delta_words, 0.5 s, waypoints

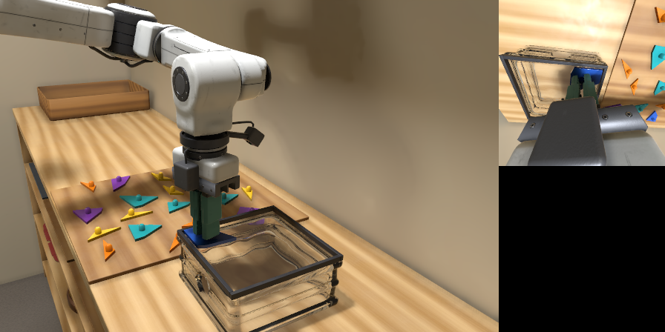R -60 333 587, 0 100 -1, -73 0 68, 10. Base. Camera 440, 1 37 93, 100 -2 0

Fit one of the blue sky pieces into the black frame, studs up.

R left 3 down 4 away 1 tipaway 0 close 10 B500500500
